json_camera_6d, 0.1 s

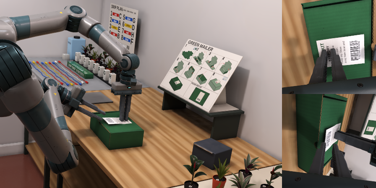R -175 94 1714, 80 45 39, 51 -86 -5, 17. L -78 108 1768, -11 95 30, -89 4 -45, 11. Base. Camera 721, 11 -95 -29
{"right": {"position": [-0.175, 0.094, 1.714], "rotation": [-0.310, -0.236, 0.921, 0.510, -0.859, -0.048], "gripper": 0.017}, "left": {"position": [-0.078, 0.108, 1.768], "rotation": [0.443, 0.311, -0.841, -0.890, 0.042, -0.453], "gripper": 0.011}, "base": [0.000, 0.000, 0.000]}

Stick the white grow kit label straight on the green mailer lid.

{"right": {"position": [-0.170, 0.096, 1.663], "rotation": [-0.356, -0.267, 0.896, 0.499, -0.865, -0.059], "gripper": 0.031}, "left": {"position": [-0.087, 0.099, 1.761], "rotation": [0.442, 0.316, -0.840, -0.890, 0.034, -0.455], "gripper": 0.023}, "base": [0.000, 0.000, 0.000]}
